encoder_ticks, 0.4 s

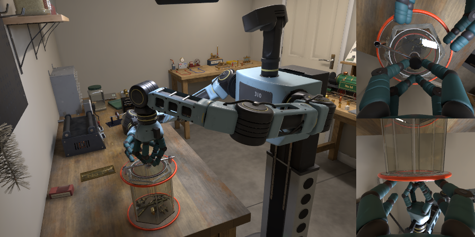R joints 49 30 -41 79 -60 64 22, 553 -18 205, 4 98 -20, -100 4 0, 74, tips 18 -45 132, 19 45 131, -19 46 131, -19 -47 131. L joints 99 16 -86 66 -85 100 -107, 547 66 219, 0 0 -100, -93 -37 0, 18, tips 19 17 130, 19 -18 130, -19 -5 130, -19 4 130. Torso joints 751. Base. Camera 698 756 642, -31 -87 -38, -93 36 -6
2610,2391,1577,2944,1366,2777,2296,74,18,-45,132,19,45,131,-19,46,131,-19,-47,131,3179,2226,1073,2803,1086,3183,834,18,19,17,130,19,-18,130,-19,-5,130,-19,4,130,751,0,0,2048

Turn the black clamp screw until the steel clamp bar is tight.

2609,2388,1574,2937,1360,2777,2288,78,19,-47,131,19,47,131,-19,46,131,-19,-47,131,3178,2219,1073,2789,1083,3184,783,3,18,-9,116,19,21,106,-19,31,100,-19,-32,100,750,0,0,2048
